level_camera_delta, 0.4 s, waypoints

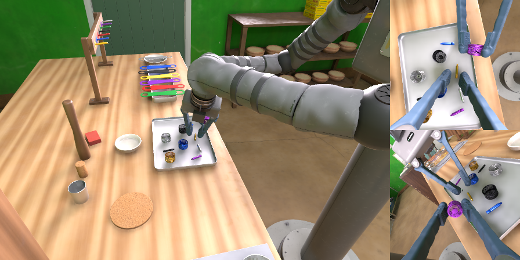R 50 460 680, -6 36 -93, -87 44 23, 28. L 11 464 615, -9 93 37, 98 15 -13, 18. Camera 1308, 1 60 80, 100 -2 0

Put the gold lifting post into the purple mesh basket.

R477506471500500500495 L500519498500500500496
